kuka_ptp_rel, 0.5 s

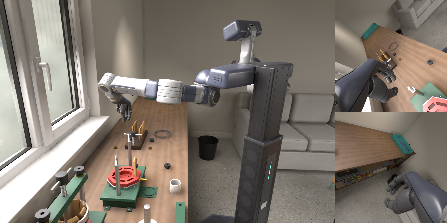R joints 85 83 -49 114 78 -100 30, 397 -376 404, 0 0 -100, 99 -17 0, 16, tips 15 31 124, 23 63 126, 6 62 126, -10 40 66, -22 39 59. L joints 102 103 -92 73 141 -86 -82, 330 521 339, 1 -1 -100, -62 79 -1, 16, tips 15 -31 125, 24 -62 126, 6 -62 125, -10 -40 66, -21 -39 60. Torso joints 612. Base. Camera -668 986 735, 77 -56 -31, -59 -81 1

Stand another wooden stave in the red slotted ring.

R: PTP_REL {A1 -0.06, A2 0.12, A3 0.08, A4 -0.10, A5 0.09, A6 -0.06, A7 0.01}
R: GRIP(15.7)
L: PTP_REL {A1 3.64, A2 -0.49, A3 9.38, A4 14.47, A5 -10.12, A6 12.93, A7 31.63}
L: GRIP(15.7)
SET_torso({t1 -0.8})
